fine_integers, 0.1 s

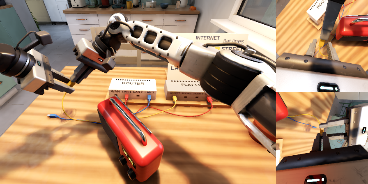R 446 235 987, -27 70 -66, -55 45 71, 7. L 432 262 971, 49 -32 -81, -79 -55 -26, 34. Base. Camera 124 8 1223, 76 7 -65, 9 -100 0
44643,23459,98738,10078,-26723,-12989,681,43237,26245,97053,25631,-14743,9575,3382,0,0,0

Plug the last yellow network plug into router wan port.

44633,23473,98764,10142,-26708,-12997,0,43236,26268,97045,25628,-14739,9578,3382,-9,-2,-2
